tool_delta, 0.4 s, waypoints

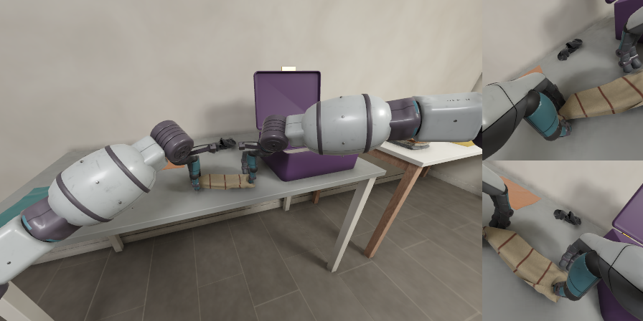R 32 381 598, -9 100 2, -24 -4 97, 42, tips 21 27 153, 30 89 155, 6 90 154. L -172 381 555, 6 100 6, 23 4 -97, 42, tips 22 -27 153, 30 -90 154, 6 -89 155. Base. Head -16 28. Camera 1212, 0 47 88, 100 0 0

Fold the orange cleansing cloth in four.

R494503421501500500501t500500500i500501500m500500500 L469496418501500499502t500501500i500499500m500499500 B500500500
